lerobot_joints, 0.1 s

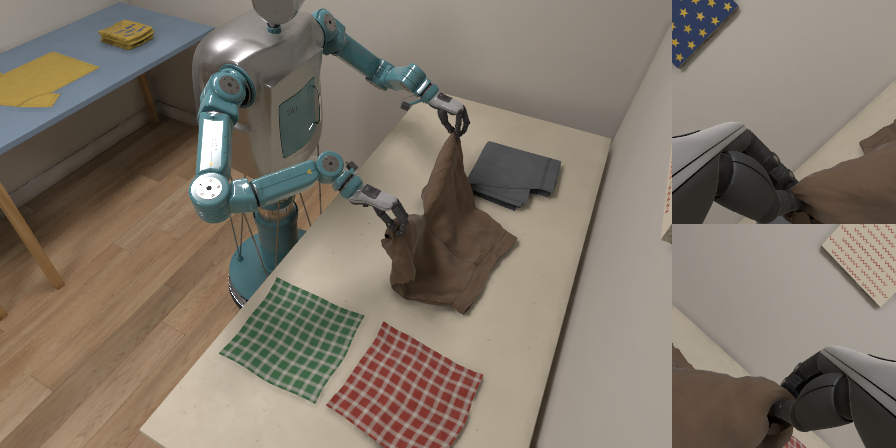R joints 61 59 -62 119 18 -62 67, 576 -264 997, 43 0 -91, 91 -1 43, 0, tips 16 53 121, 20 70 125, 4 66 124. L joints 40 37 -34 119 10 -74 45, 577 213 995, 43 -1 -90, -90 0 -43, 0, tips 12 -37 125, 21 -46 124, 6 -51 125. Torso joints 308. Base. Camera 861 -1068 1852, -34 62 -71, 87 49 0
{"right_j1.pos": 60.6, "right_j2.pos": 59.4, "right_j3.pos": -61.5, "right_j4.pos": 119.0, "right_j5.pos": 17.8, "right_j6.pos": -62.1, "right_j7.pos": 67.0, "right_grip.pos": 0, "right_thumb_x.pos": 16.2, "right_thumb_y.pos": 53.4, "right_thumb_z.pos": 121.3, "right_index_x.pos": 20.5, "right_index_y.pos": 70.2, "right_index_z.pos": 124.6, "right_middle_x.pos": 3.9, "right_middle_y.pos": 65.9, "right_middle_z.pos": 124.2, "left_j1.pos": 40.2, "left_j2.pos": 37.2, "left_j3.pos": -33.9, "left_j4.pos": 119.0, "left_j5.pos": 10.3, "left_j6.pos": -73.7, "left_j7.pos": 45.2, "left_grip.pos": 0, "left_thumb_x.pos": 12.4, "left_thumb_y.pos": -36.7, "left_thumb_z.pos": 124.5, "left_index_x.pos": 20.8, "left_index_y.pos": -46.2, "left_index_z.pos": 124.3, "left_middle_x.pos": 6.2, "left_middle_y.pos": -50.6, "left_middle_z.pos": 124.7, "t1.pos": 307.7, "forward.pos": 0.0, "left.pos": 0.0, "turn_left.pos": 0.0}

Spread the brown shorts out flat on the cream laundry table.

{"right_j1.pos": 58.2, "right_j2.pos": 60.5, "right_j3.pos": -61.9, "right_j4.pos": 122.0, "right_j5.pos": 16.7, "right_j6.pos": -63.7, "right_j7.pos": 68.7, "right_grip.pos": 0, "right_thumb_x.pos": 18.3, "right_thumb_y.pos": 73.9, "right_thumb_z.pos": 109.7, "right_index_x.pos": 20.0, "right_index_y.pos": 54.3, "right_index_z.pos": 119.8, "right_middle_x.pos": 4.5, "right_middle_y.pos": 58.4, "right_middle_z.pos": 121.5, "left_j1.pos": 36.9, "left_j2.pos": 38.7, "left_j3.pos": -33.6, "left_j4.pos": 121.8, "left_j5.pos": 10.3, "left_j6.pos": -74.7, "left_j7.pos": 46.1, "left_grip.pos": 0, "left_thumb_x.pos": 18.6, "left_thumb_y.pos": -69.1, "left_thumb_z.pos": 108.8, "left_index_x.pos": 18.4, "left_index_y.pos": -28.4, "left_index_z.pos": 114.2, "left_middle_x.pos": 5.2, "left_middle_y.pos": -40.8, "left_middle_z.pos": 119.4, "t1.pos": 307.8, "forward.pos": -0.3, "left.pos": -0.1, "turn_left.pos": 0.0}
